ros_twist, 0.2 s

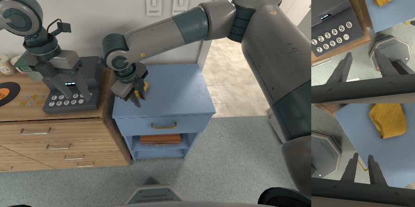R 495 39 917, 16 -14 -98, 78 -58 21, 28. L 467 250 1000, 0 -2 -100, -22 -98 2, 62. Base. Head -3 53. Camera 129 -2 1380, 60 -4 -80, -6 -100 0

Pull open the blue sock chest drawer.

right_twist: {linear: {x: -0.127, y: -0.140, z: -0.180}, angular: {x: -0.24, y: -0.11, z: 0.97}}
right_gripper: {position: 0.028}
left_twist: {linear: {x: 0.154, y: -0.157, z: -0.047}, angular: {x: -0.14, y: -0.03, z: 0.49}}
left_gripper: {position: 0.062}
cmd_vel: {linear: {x: 0.000, y: 0.000}, angular: {z: 0.00}}
head: {pan: 0.00, tilt: 0.00}
